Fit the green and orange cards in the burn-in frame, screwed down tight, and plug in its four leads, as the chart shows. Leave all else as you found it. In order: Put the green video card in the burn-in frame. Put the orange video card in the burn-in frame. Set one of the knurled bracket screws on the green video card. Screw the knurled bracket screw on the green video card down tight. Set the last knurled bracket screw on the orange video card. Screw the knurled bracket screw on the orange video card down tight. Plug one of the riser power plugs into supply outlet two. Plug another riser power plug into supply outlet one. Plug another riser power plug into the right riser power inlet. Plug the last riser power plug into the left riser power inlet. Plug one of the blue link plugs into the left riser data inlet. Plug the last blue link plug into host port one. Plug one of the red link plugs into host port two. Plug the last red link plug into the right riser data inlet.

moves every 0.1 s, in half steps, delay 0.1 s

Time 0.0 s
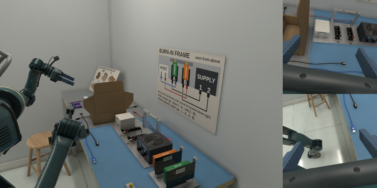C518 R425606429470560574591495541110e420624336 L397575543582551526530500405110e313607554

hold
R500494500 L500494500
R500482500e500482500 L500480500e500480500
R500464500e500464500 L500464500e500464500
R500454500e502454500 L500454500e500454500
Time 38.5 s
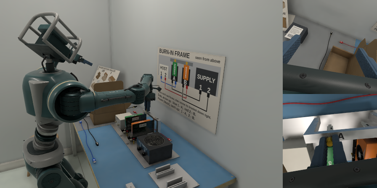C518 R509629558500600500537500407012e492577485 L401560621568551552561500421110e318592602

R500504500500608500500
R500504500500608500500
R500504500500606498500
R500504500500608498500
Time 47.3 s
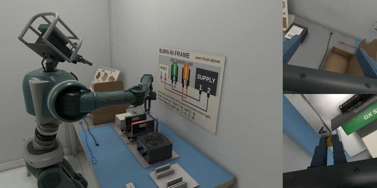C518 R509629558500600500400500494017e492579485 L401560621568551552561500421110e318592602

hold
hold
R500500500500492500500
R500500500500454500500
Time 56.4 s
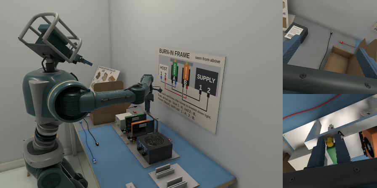C518 R508630558500600500548500412020e492577485 L401560621568551552561500421110e318592602

R500500500500388502500
R500500500500390502500
R500500500500390502500
R500500500500388502500
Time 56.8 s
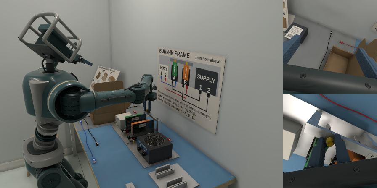C518 R508630558500600500599500487020e492576485 L401560621568551552561500421110e318592602

R500500500500388502500
R500500500500388500500
R500500500500390500500
R500500500500390502500
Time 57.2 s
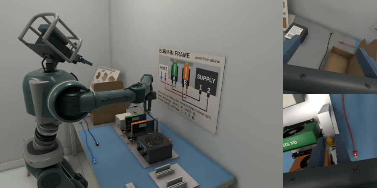C518 R508630558500600500582500557020e492576485 L401560621568551552561500421110e318592602

R500500500500390502500
R500500500500390502500
R500500500500390502500
R500500500500388502500
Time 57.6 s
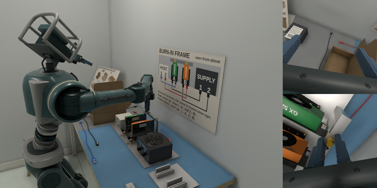C518 R508630558500600500513500599020e492576485 L401560621568551552561500421110e318592602

R500500500500388500500
R502500500500390500500
R502500500500390502500
R500500500500390502500
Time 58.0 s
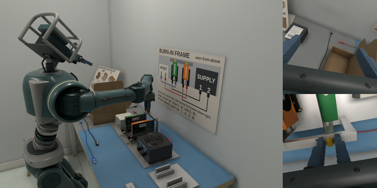C518 R509630558500600500435500576020e492575485 L401560621568551552561500421110e318592602

R498500500500396500500
R500500500500436500500
R500500500500478500500
hold
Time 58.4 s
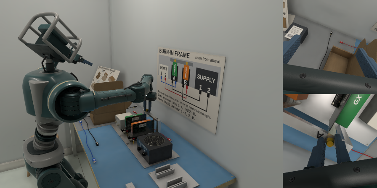C518 R509630558500600500407500536020e492575485 L401560621568551552561500421110e318592602

hold
R500500500500500500480
hold
hold
hold
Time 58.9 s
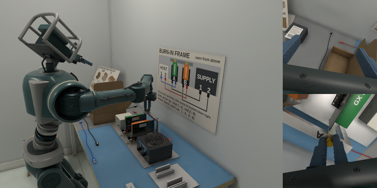C518 R508629558500600500407500536012e492575485 L401560621568551552561500421110e318592602

R500500500500508500500
R500500500500546500500
R500502500500588500500
R500502500500606498500
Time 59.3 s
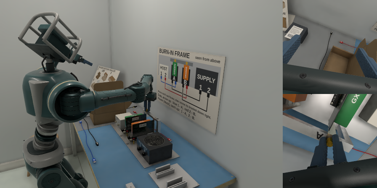C518 R508630558500600500418500557012e492575485 L401560621568551552561500421110e318592602

R500502500500610498500
R500502500500612498500
R500502500500610498500
R500502500500612498500
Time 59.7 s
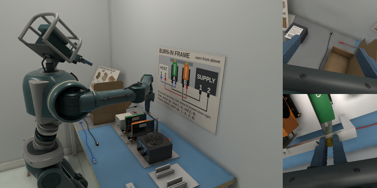C518 R508630558500600500487500599012e492576485 L401560621568551552561500421110e318592602

R500502500500612500500
R500502500500612500500
R500502500500610498500
R500502500500612498500
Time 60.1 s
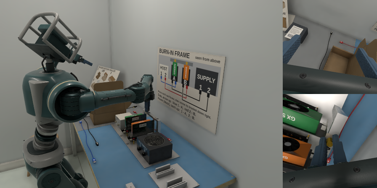C518 R508630558500600500564500576012e492576485 L401560621568551552561500421110e318592602

R500502500500612498500
R500500500500610500500
R500500500500612500500
R500500500500610498500
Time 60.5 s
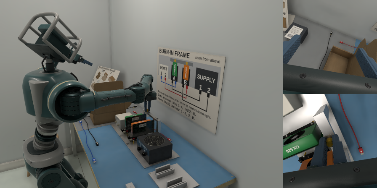C518 R508630559500600501600500504012e492576485 L401560621568551552561500421110e318592602

R500500500500612498500
R500500500500610498500
R500500500500612498500
R500500500500610498500
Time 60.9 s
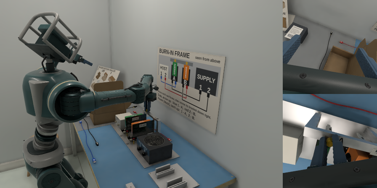C518 R509630558500600500569500428012e492576485 L401560621568551552561500421110e318592602

R500500500500610498500
R500500500500610498500
R500500500500612500500
R500500500500612500500
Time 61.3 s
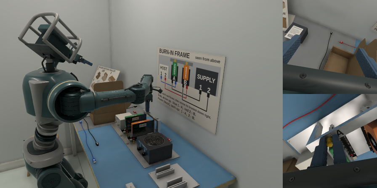C518 R509630558500600500494500400012e492577485 L401560621568551552561500421110e318592602

R500500500498612498500e496508502
R500500500498610498500
R500500500500610498500
R500500500500612498500
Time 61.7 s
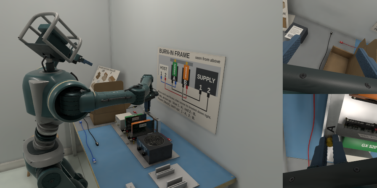C518 R509630558500600500422500438012e492578485 L401560621568551552561500421110e318592602

R500500500500604500500
R500500500500564500500
hold
R500500500500504500500
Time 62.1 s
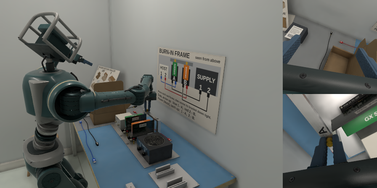C518 R509630558500600500400500493012e492579485 L401560621568551552561500421110e318592602

hold
hold
R500500500500498500510
R500500500500500500508
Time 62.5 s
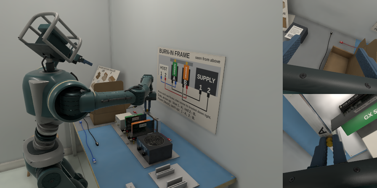C518 R509630558500600500400500494012e492579485 L401560621568551552561500421110e318592602

R500500500500500500500
hold
R500500500500492500500
R500500500500454500500
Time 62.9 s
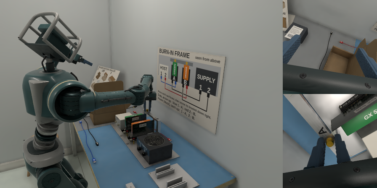C518 R508630558500600500400500493020e492579485 L401560621568551552561500421110e318592602

R500500500500412500500
R500500500500394500500
R500500500500390502500
R500500500500388502500
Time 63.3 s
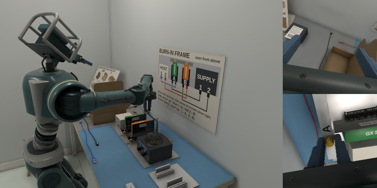C518 R508630558500600500432500427020e492578485 L401560621568551552561500421110e318592602

R500500502500390500500
R500500500500388500500
R500500500500390502500
R500500500500390502500
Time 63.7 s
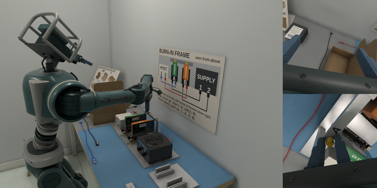C518 R508630558500600500498500400020e492577485 L401560621568551552561500421110e318592602

R500500500500388500500
R500500500500388500500
R500500500500388502500
R500500500500390502500
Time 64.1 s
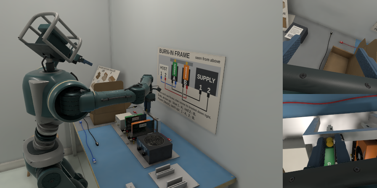C518 R509630558500600500573500432020e492577485 L401560621568551552561500421110e318592602

R500500500500390502500
R500500500500390500500
R500500500500388500500
R500500500500388502500
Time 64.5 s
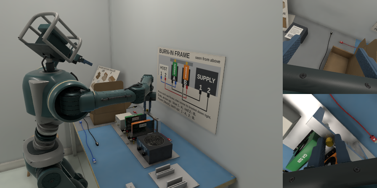C518 R508630558500600500600500508020e492576485 L401560621568551552561500421110e318592602

R500500500500390502500
R500500500500390500500
R500500500500388500500
R500500500500388502500
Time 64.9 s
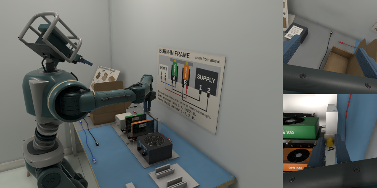C518 R508630558500600500561500579020e492576485 L401560621568551552561500421110e318592602

R500500500500390502500
R500498500500390502500
R500498500500388500500
R500500500500390500500
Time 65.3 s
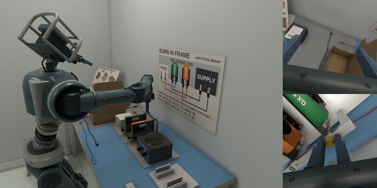C518 R508630558500600500482500598020e492575485 L401560621568551552561500421110e318592602

R502502500500390500500
R502500500498388502500
R500500500498396502500
R498500500500436500500
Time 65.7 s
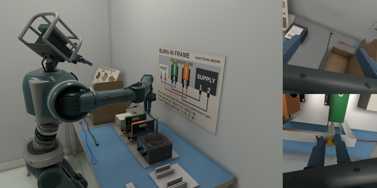C518 R509630558500600500415500553020e492575485 L401560621568551552561500421110e318592602

hold
R500500500500498500500
hold
R500500500500500500480
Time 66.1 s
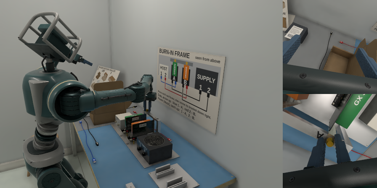C518 R509630558500600500407500536020e492575485 L401560621568551552561500421110e318592602

R500500500
hold
hold
R500500500500508500500
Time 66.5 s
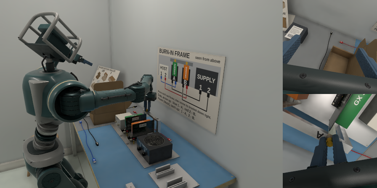C518 R508630558500600500407500536012e492575485 L401560621568551552561500421110e318592602

R500502500500546500500
R500502500500588500500
R500502500500606498500
R500502500500610498500
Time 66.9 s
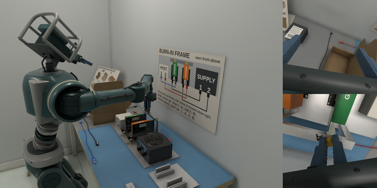C518 R508630558500600500431500573012e492575485 L401560621568551552561500421110e318592602

R500502500500610498500
R500502500500610498500
R500502500500610498500
R500502500500610498500
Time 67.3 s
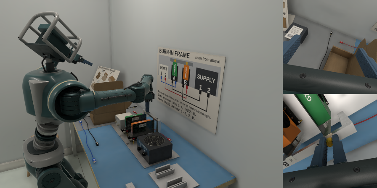C518 R508630558500600500508500600012e492576485 L401560621568551552561500421110e318592602

R500502500500610498500
R500502500500610498500
R500502500500610498500
R500502500500610500500
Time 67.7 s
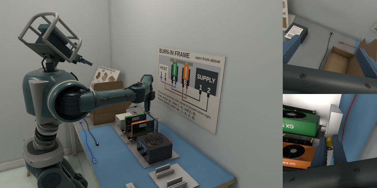C518 R508630559500600500579500561012e492576485 L401560621568551552561500421110e318592602

R500502500500610500500
R500502500500612498500
R500502500500610498500
R500502500500610498500
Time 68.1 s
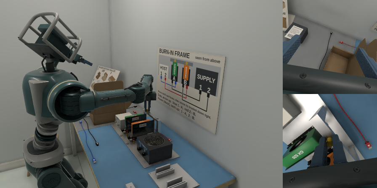C518 R508630559500600500599500483012e492576485 L401560621568551552561500421110e318592602

R500502500500612498500
R500502500500612500500
R500500500500610500500
R500500500498610498500
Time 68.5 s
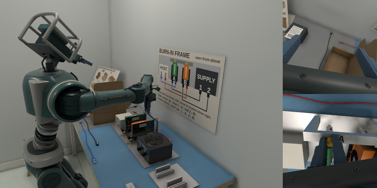C518 R509630558500600501553501415012e492576485 L401560621568551552561500421110e318592602

R500500500500612498500
R500500500500612498500e500508500
R500500500500612500500
R500500500500602500500
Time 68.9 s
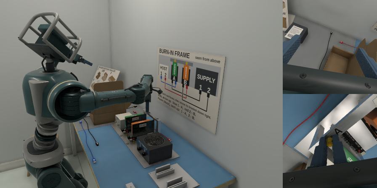C518 R509630558500600500473500404012e492578485 L401561621568551552561500421110e318592602

R500500500500566500500
hold
hold
hold
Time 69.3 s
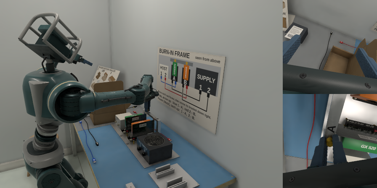C518 R509630558500600501439500421012e492578485 L401560621568551552561500421110e318592602

R500500500498502500514
hold
R500500500500500500500
hold
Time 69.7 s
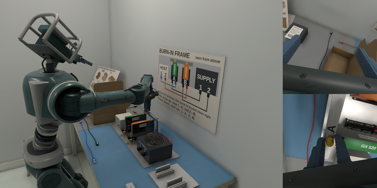C518 R508630558500600500438500421026e492578485 L401560621568551552561500421110e318592602

hold
hold
R500496500
R500488500
R499470490500498500500
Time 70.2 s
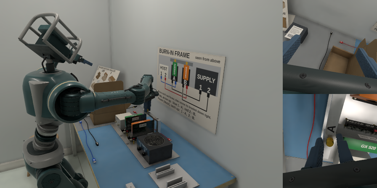C518 R509629558500600500438500421026e492577485 L401560621568551552561500421110e318592602

R497450470500496500500
R496456442500492500500
R493490414500488500500
R491516400500486500504
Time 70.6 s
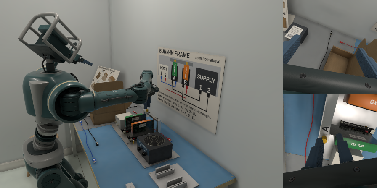C518 R507621547501600501443501418026e498575472 L401560621568551552561500421110e318592602

R489522395498486502500
R488520393498484502500
R488520393498484502500
R488522393498484502500
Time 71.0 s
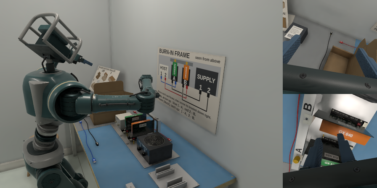C518 R505625527501600500452501412030e503578449 L401560621568551552561500421110e318592602

R488522393498484502500
R488522393500484502500
R488520393500486502500
R488520393498486500500
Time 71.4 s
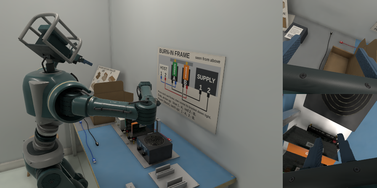C518 R503630504500600501462501407030e500580425 L401560621568551552561500421110e318592602

R488520393498484500500
R488520393498484502500
R489520395500484502500
R489520395500484500500
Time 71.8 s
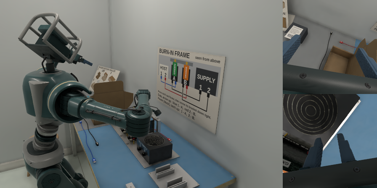C518 R500634480500600500473500404030e490579403 L401560621568551552561500421110e318592602

R489520395498486500500
R489522395498486502500
R489522395500484502500
R489524397500484500500
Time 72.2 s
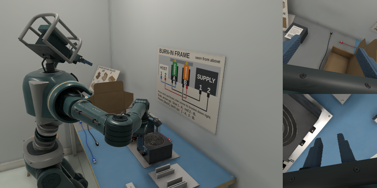C518 R498639457500600500484500401030e473574384 L401560621568551552561500421110e318592602

R489526399500486500500
R491526400500486500500
R491528398500484500500
R489528399500484500500
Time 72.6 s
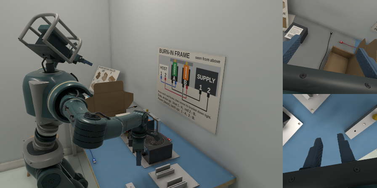C518 R495644435500600500496500400030e454566374 L401560621568551552561500421110e318592602

R489528399500486500500
R490524411500488500500
R492518430498490500500e463488492
R495512458498492500500e475498493
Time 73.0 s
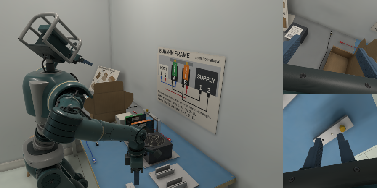C518 R493650414500600500506500400030e442561371 L401560621568551552561500421110e318592602

R498506482e492500499
hold
hold
hold
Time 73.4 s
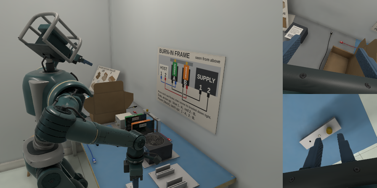C518 R493651411500600500508500400030e440560370 L401560621568551552561500421110e318592602

R506518501
R508536501
R506540501
R504534500
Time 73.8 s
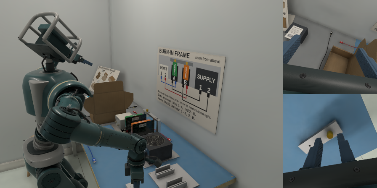C518 R494657411500600500508500400030e445562371 L401560621568551552561500421110e318592602

R502526502
R500518500
R500508500
hold
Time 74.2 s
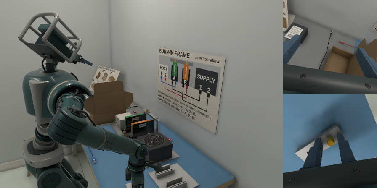C518 R494661411500600500508500400030e447563372 L401560621568551552561500421110e318592602

hold
R500500500500500500470
hold
hold
hold
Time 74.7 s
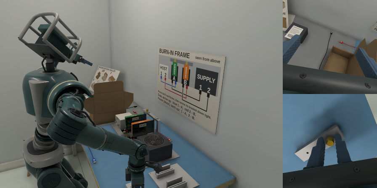C518 R494661411500600500508500400013e447563372 L401560621568551552561500421110e318592602

hold
hold
hold
hold
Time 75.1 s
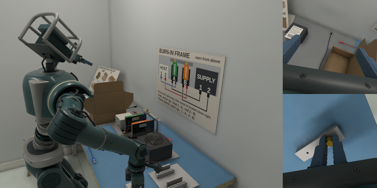C518 R494661411500600500508500400012e447563372 L401560621568551552561500421110e318592602

R500494500
R500482502
R501458506500498500500
R504436516500492500500
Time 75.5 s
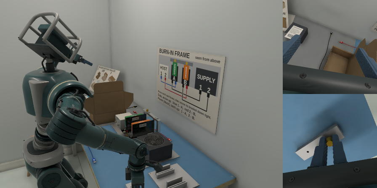C518 R494659411500600500509500400012e445562371 L401560621568551552561500421110e318592602

R508436539500480500500e496504498
R513450563500470502500
R518458572500464502500
R516462575500462500500
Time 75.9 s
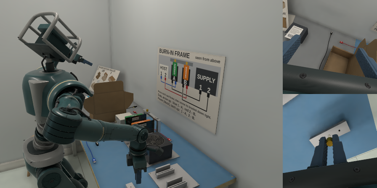C518 R496646421500600500525500403012e449563372 L401560621568551553561500421110e318592602

R516462575502462500500
R514462573502464500500
R516462577500464500500
R516464577500462500500
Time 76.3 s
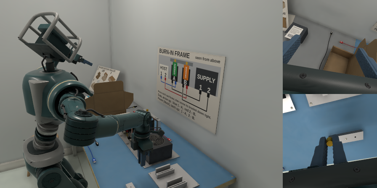C518 R500636439500600500554500416012e461568377 L401560621568551552561500421110e318592602

R516470577500462502500
R517476579500464500500
R517482581500464500500
R517486581500464500500
